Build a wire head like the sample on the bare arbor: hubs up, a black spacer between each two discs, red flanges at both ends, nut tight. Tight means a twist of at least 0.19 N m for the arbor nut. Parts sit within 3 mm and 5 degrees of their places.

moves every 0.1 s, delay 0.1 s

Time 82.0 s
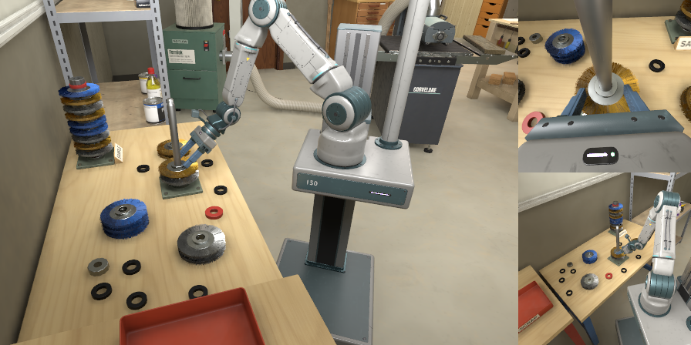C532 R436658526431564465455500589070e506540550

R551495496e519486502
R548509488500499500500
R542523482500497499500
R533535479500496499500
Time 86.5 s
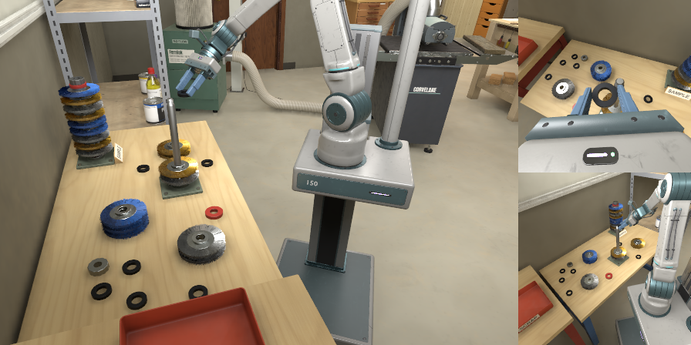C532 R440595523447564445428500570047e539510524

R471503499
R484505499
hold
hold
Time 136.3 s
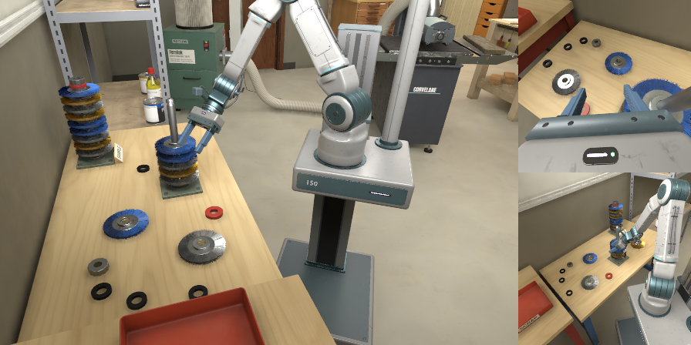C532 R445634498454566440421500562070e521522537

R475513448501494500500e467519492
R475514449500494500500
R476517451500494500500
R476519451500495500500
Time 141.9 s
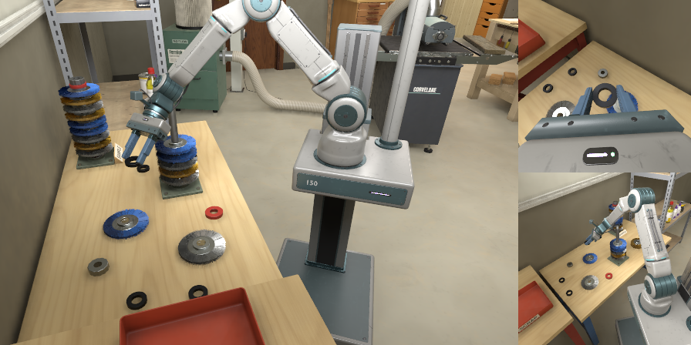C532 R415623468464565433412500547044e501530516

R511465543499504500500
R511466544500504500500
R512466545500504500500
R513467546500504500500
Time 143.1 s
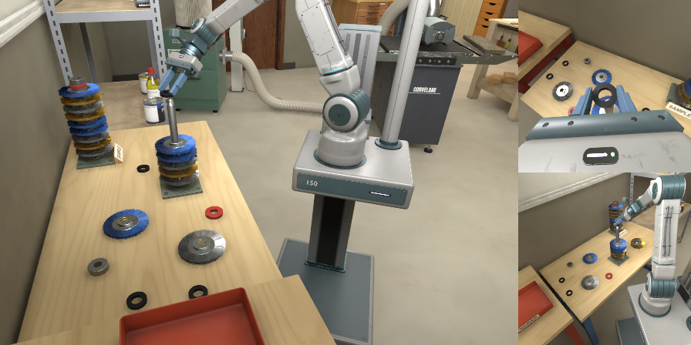C532 R429595522454564439421500561044e526515526

hold
hold
hold
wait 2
R500503499
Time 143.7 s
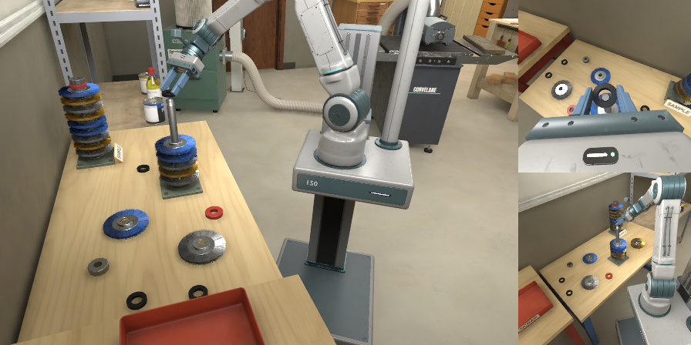C532 R429596523453564439421500561044e526516527

R499507499
R499512499
R500514500
R500518500
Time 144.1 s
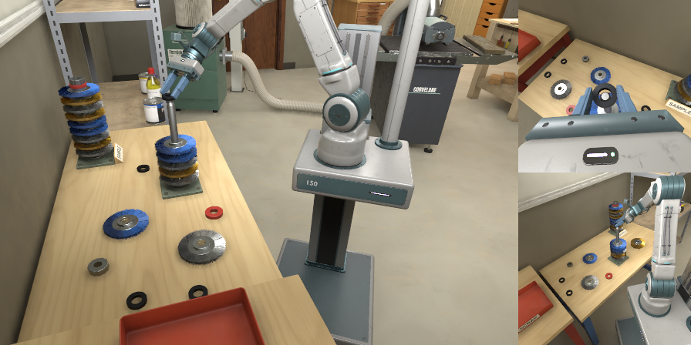C532 R429599523453564439421500561044e525516527

R500521500
R500526500
R500530500
R500535500
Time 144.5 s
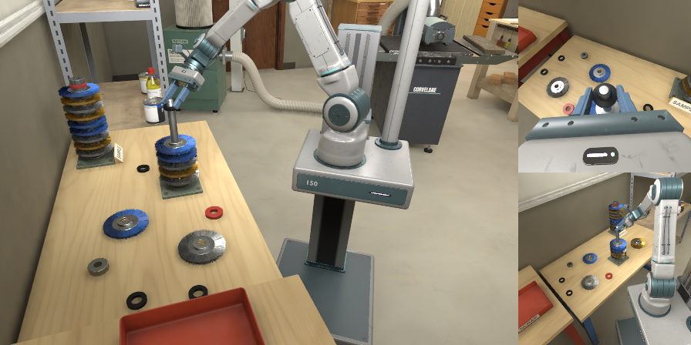C532 R429609523453564439421500561044e522519529

R500539500
R500541500e484516516
R500539500
R500534500
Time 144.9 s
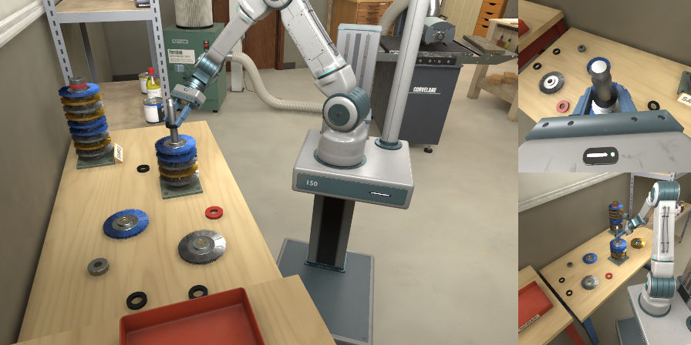C532 R429624523453564439421500561043e515524534

R501528500
R501520500
R500513500500500500526
R500507500
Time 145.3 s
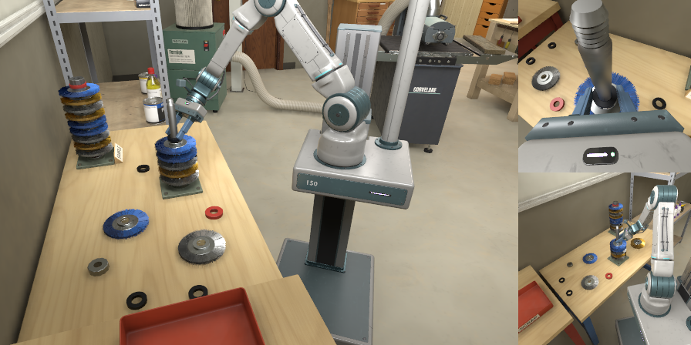C532 R429635523453564439421500561043e510530539

hold
hold
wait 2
R504498504500501500500
R508496511500503500500
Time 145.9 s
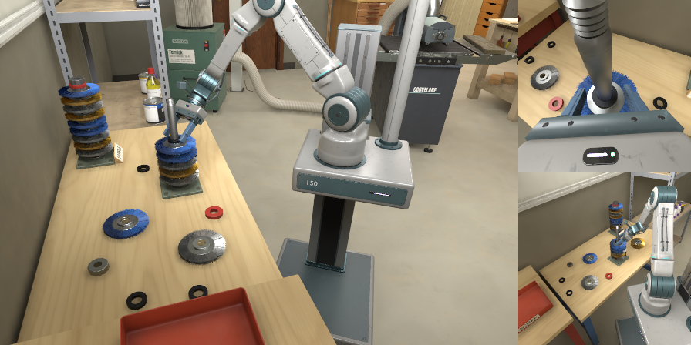C532 R429636523453564439421500561069e509531540

R512493526500507500500
R512491538499511501500
R505492548499515501500
R495496553499517501500
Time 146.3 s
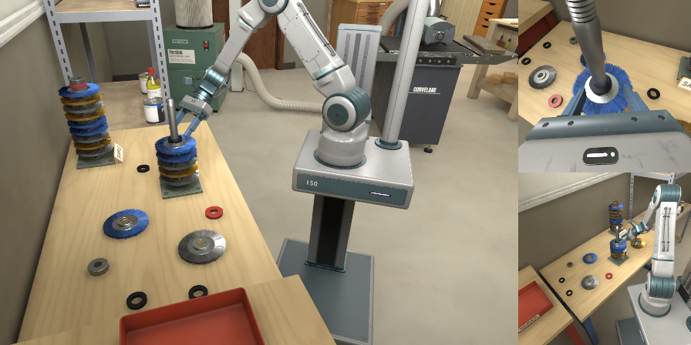C532 R433633532448564443427500568069e514528541

R485504554500517500500e500509517
R480512553500517500500
R478521549500518500500
R477528544500517500500
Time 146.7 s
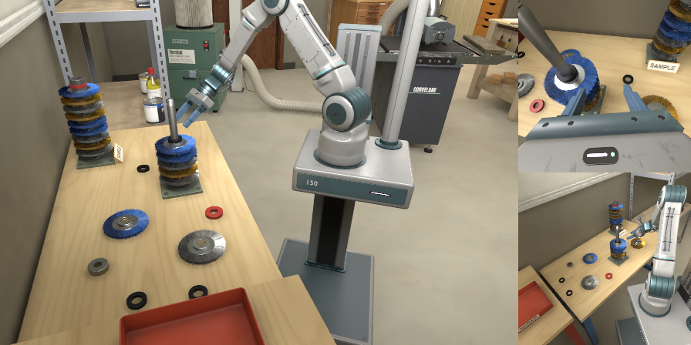C532 R429634553436563456444501583069e515531547

R477534540501516499500
R477537538501516499500
R478538536501516500500
R479538536500516500500
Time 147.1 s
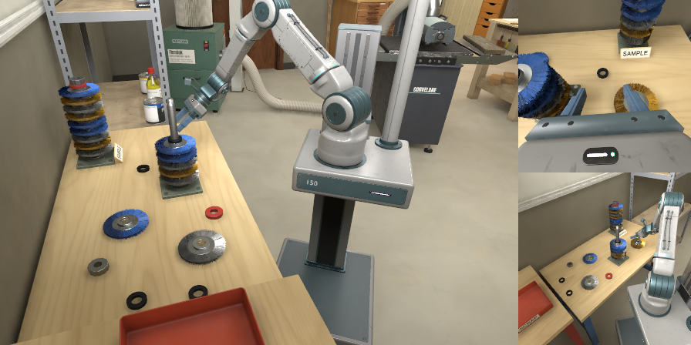C532 R419647570428564472464501593069e508542555

R480536536500515500500
R482532533501513500500
R487524525501509500500
R492515516500506500500
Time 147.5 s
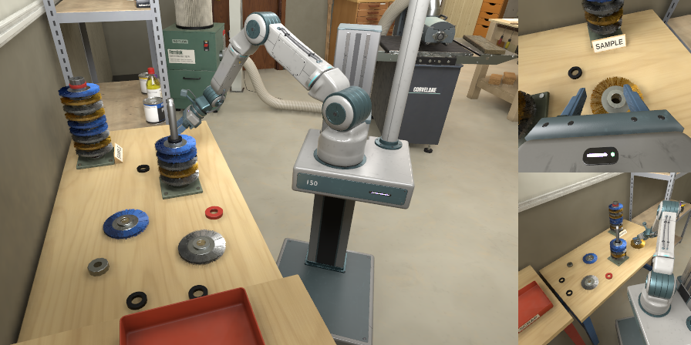C532 R411661584424564487484501599069e502556561

R496507507500503500500
hold
hold
hold
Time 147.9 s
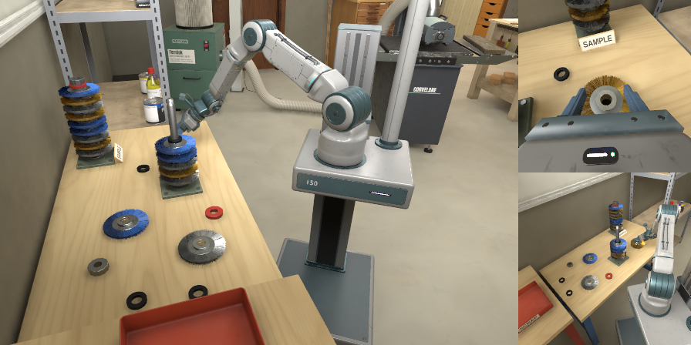C532 R409665589424564491489501599069e500560562

R500500500
R500505500
R500514500
R500520500
R500519500
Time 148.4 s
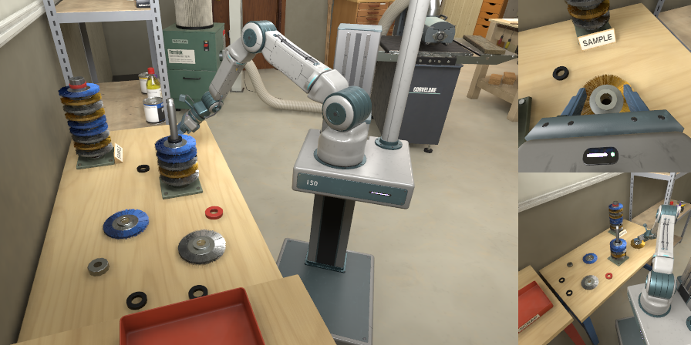C532 R409667589424564491489501599069e500562562

R500513500
R500508500
R500504500
hold
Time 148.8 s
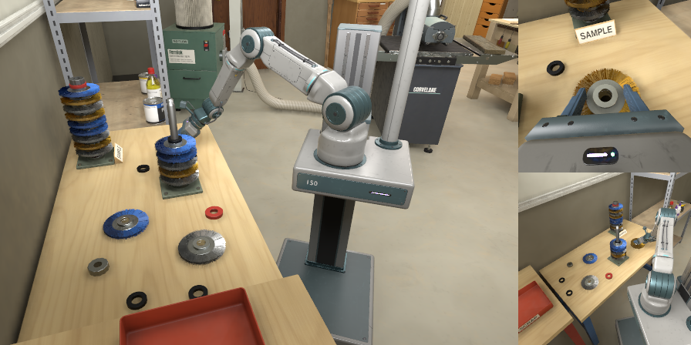C532 R409673589424564491489501599069e498567564

hold
R500500500500500500461
hold
hold
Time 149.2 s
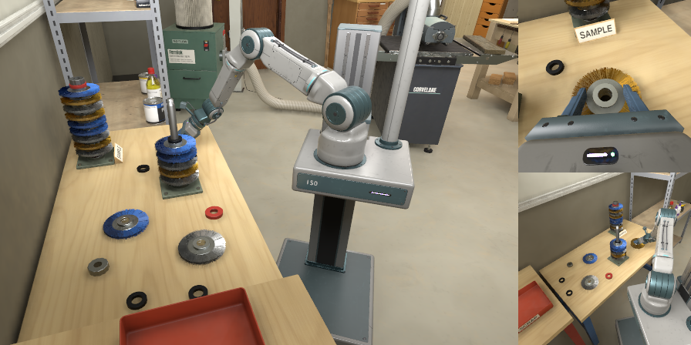C532 R409674589424564491489501599055e498567564

hold
R501499499500500500490
R501494497500499500490
R501486494500498500490
R502470488500497500500e508475493
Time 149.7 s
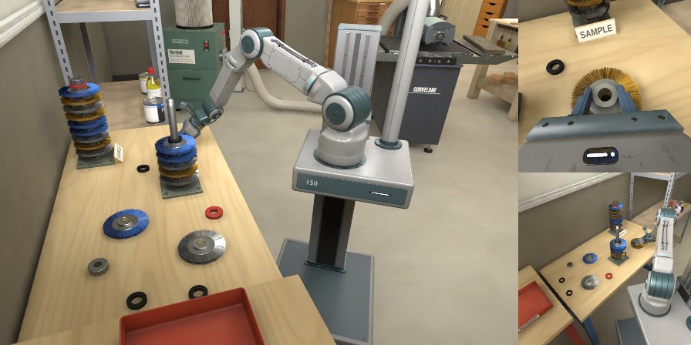C532 R409674588424564491489501599046e498566564

R504458483500496500500e511465489
R505449480500494500500e513460484
R505447477500493500500e513460481
R505447477500494500500
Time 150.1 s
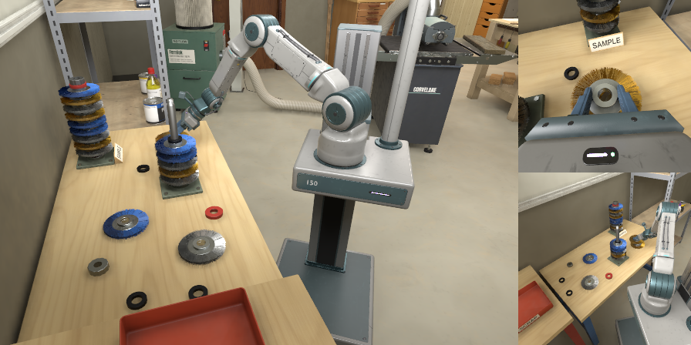C532 R411659582425564487483501599046e502554559

R505446477500494500500
R506447476500494500500
R507447476500494501500
R508448476500495501500
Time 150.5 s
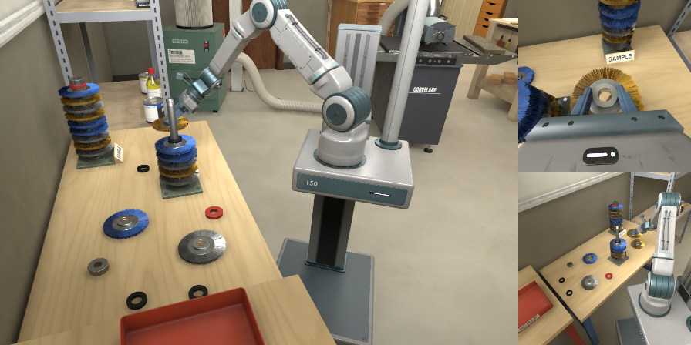C532 R413639573427565481475501597046e508539550

R507448476500495501500
R507448475500495500500
R508448475500495501500
R509448475500495501500
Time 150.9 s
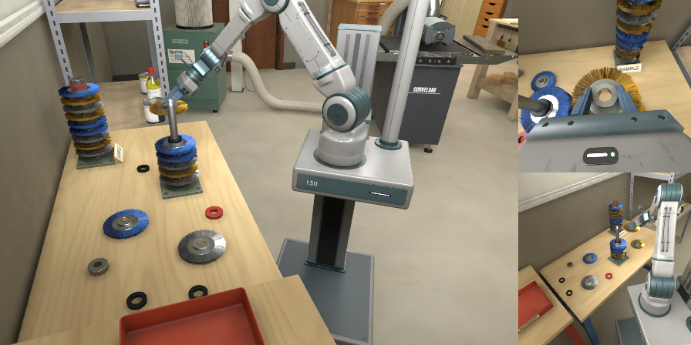C532 R416619563428565476468500595046e516526540

R509450474500494501500
R510453470499494500500
R512457464499494501500
R514468457500494501500
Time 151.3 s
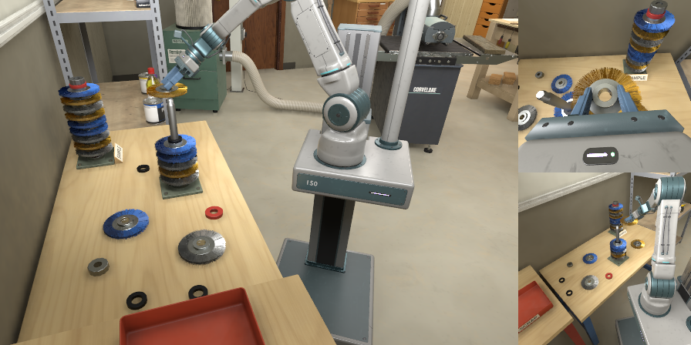C532 R420599553429564470461500592046e525517529

R516480451500493500500
R516494450500493500500
R515503454500493500500
R511508465500495500500
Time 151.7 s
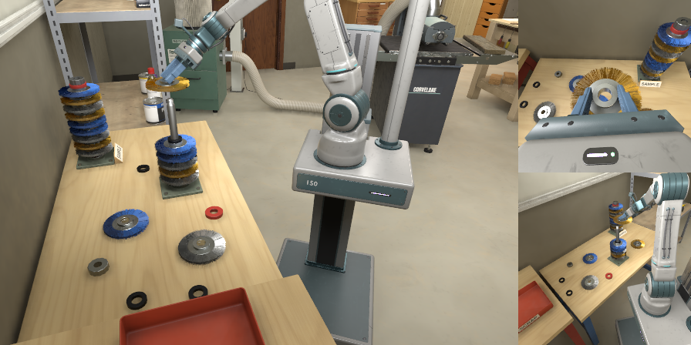C532 R425590536432564465454500589046e534511520

R507507478500497499500
R503504490500498500500
hold
hold
